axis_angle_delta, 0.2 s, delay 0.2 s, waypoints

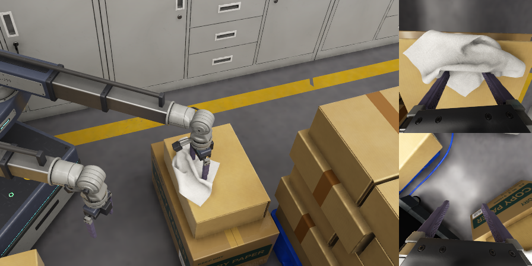R 599 -51 398, 0 0 -100, 0 100 0, 80. L 777 273 398, 1 1 -100, -78 62 0, 80. Camera 1068 -524 1608, -22 60 -77, 91 42 6

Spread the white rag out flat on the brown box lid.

right position: 0.0 0.0 0.0
left position: -3.0 -3.0 -0.1; rotation: -0.16 0.13 0.98 1.7
